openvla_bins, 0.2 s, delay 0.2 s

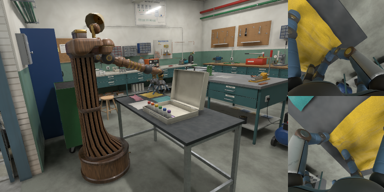R 233 -43 2314, 5 97 26, -64 -16 75, 53, tips 0 -36 178, 146 0 158, 0 36 179, -146 0 157. L 156 -79 2446, 6 96 26, -48 -20 85, 0, tips 0 -5 173, 116 0 177, -1 -19 177, -116 0 177. Base. Camera 590, -5 -97 -26

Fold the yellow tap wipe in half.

127 128 128 128 127 128 69 128 128 128 128 128 128 128 128 128 128 128 128 128 128 128 128 128 128 0 128 128 128 128 128 128 128 128 128 128 128 128 128 128 128
